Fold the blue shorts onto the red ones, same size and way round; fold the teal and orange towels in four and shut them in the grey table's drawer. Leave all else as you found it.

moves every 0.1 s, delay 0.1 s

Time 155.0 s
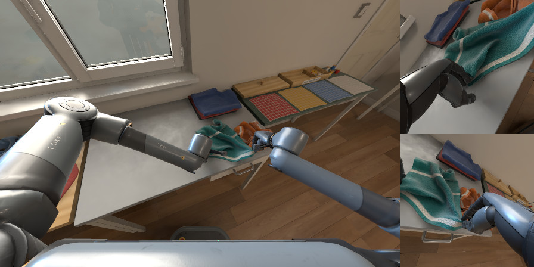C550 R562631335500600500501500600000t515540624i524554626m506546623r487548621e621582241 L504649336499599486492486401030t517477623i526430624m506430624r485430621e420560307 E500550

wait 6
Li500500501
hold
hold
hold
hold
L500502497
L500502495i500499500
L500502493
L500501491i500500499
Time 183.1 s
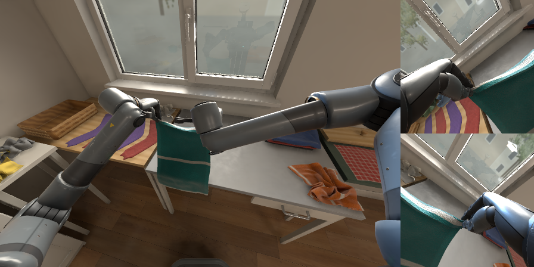C542 R509593360508596527525472593000t516540623i524554626m506546623r487548621e584531300 L448593377507596527475528407000t515464624i524450625m506447626r487452621e398599274 E500542

R507509525e498504502 L508509525502500499500
R507508525502500500500e498506503 L508508525502500499500
R508509525e496508504 L507509525502500500500
R507509525501500500500e498507503 L507509525
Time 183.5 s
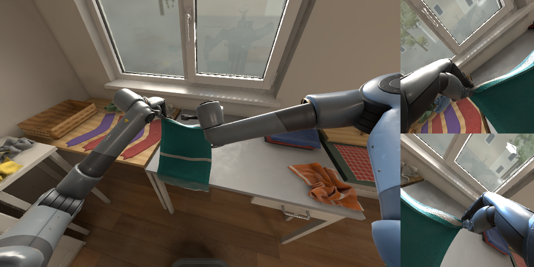C542 R511596370508595529524470592000t516540623i524554626m506546623r487548621e584533301 L451596387508595529476530408000t515464624i524450625m506447626r487452621e404599279 E500542

R507508526502500500500e495507504 L507508525502500500500
R508508526 L508507526
R508508525501500500500 L507508526
R507507526 L508508526501500500500
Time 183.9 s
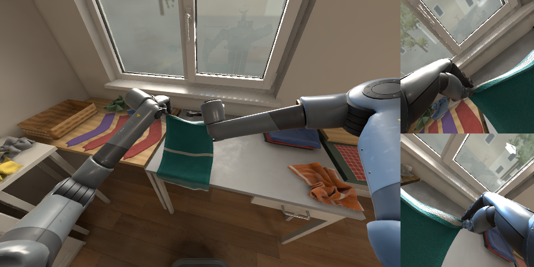C542 R515601383508595531525468592000t516540623i524554626m506546623r487548621e582536303 L454600400508595531476532408000t515464624i524450625m506447626r487452621e410597286 E500542

R507506526502500500500 L508507525502500500500
R506506523 L506506523
R506506521e493506504 L506505520
R504504516501500500500e494503503 L505503516501500499500
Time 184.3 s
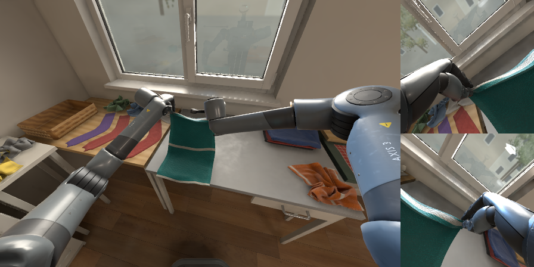C543 R518603393509594532524467591000t516540623i524554626m506546623r487548621e579540305 L457604410508595532476533409000t515464624i524450625m506447626r487452621e417593292 E500542

R503502511e496502502 L503502511
R502501505 L501501505501500500500
L501500501
hold
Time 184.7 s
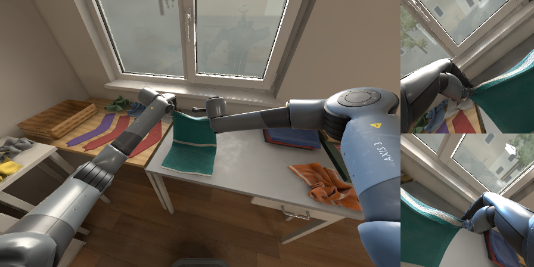C543 R519605399509594532524466591000t516540623i524554626m506546623r487548621e577542306 L458605415509594532476534409000t515464624i524450625m506447626r487452621e420591295 E500542

hold
hold
hold
hold
